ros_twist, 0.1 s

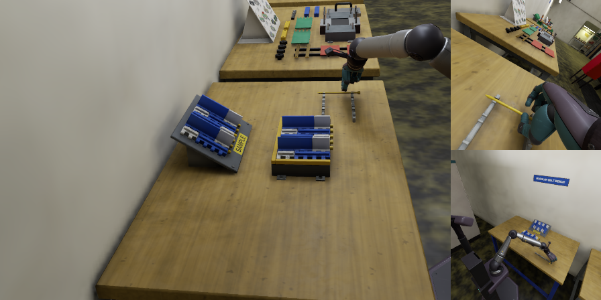R 551 -407 36, 18 -6 -98, -1 -100 5, 6, tips 17 32 106, 18 62 108, 7 44 74, -10 40 66, -22 39 60. Base. Camera 595 1514 766, 20 -87 -45, -98 -18 -8

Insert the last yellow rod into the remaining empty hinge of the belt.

twist: {linear: {x: 0.001, y: -0.006, z: -0.023}, angular: {x: 0.00, y: 0.00, z: 0.00}}
gripper: {position: 0.006}
thumb: {thumb_x: 0.000, thumb_y: 0.000, thumb_z: 0.000}
index: {index_x: 0.000, index_y: 0.000, index_z: 0.000}
middle: {middle_x: 0.000, middle_y: 0.000, middle_z: 0.000}
ring: {ring_x: 0.000, ring_y: 0.000, ring_z: 0.000}
little: {little_x: 0.000, little_y: 0.000, little_z: 0.000}
cmd_vel: {linear: {x: 0.000, y: 0.000}, angular: {z: 0.00}}
